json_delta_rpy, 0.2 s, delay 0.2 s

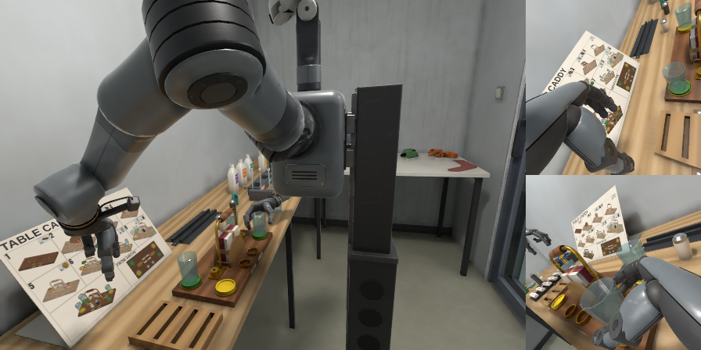R 280 -184 83, -23 90 -37, 97 24 -1, 70, tips 17 4 124, 27 90 125, 6 90 125, -16 90 121. L 439 348 229, 0 0 -100, -71 71 0, 72, tips 17 -2 123, 28 -90 125, 6 -91 124, -13 -40 66. Base. Camera -45 722 545, 30 -91 -27, -95 -29 -6

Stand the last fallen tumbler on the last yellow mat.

{"right": {"position": {"x": 3.7, "y": -12.5, "z": 10.8}}, "left": {"grip": 0.76}}
